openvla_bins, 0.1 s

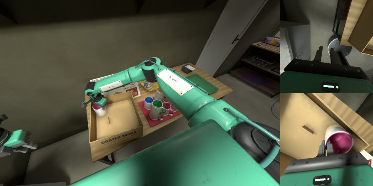R -284 116 711, -1 66 75, -91 -31 26, 6. L -506 252 427, 0 67 74, 92 -29 26, 26. Base. Head -22 48. Camera 798, 0 -67 -74

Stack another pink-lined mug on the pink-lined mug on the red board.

128 118 117 127 128 128 0 128 128 128 128 128 128 59 128 128 128 128 128
